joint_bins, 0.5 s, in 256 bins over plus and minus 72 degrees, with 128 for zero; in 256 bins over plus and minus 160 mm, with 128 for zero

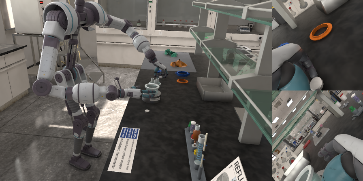R joints 13 33 -28 104 46 -5 70, 635 -73 902, 34 93 -12, 94 -34 -1, 119, tips 22 -14 152, 30 129 154, 6 130 155. L joints 44 76 -66 105 26 -45 78, 571 514 800, 0 0 -100, -94 -34 0, 16, tips 24 -32 133, 26 -81 135, 8 -54 93. Torso joints 546. Base. Camera 1139 -1455 1512, -36 85 -39, 92 40 3

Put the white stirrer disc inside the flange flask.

128 128 128 128 128 128 128 255 128 128 128 128 128 128 128 128 128 128 128 128 128 128 128 128 21 128 127 127 128 130 127 128 127 124 128 128 128 128
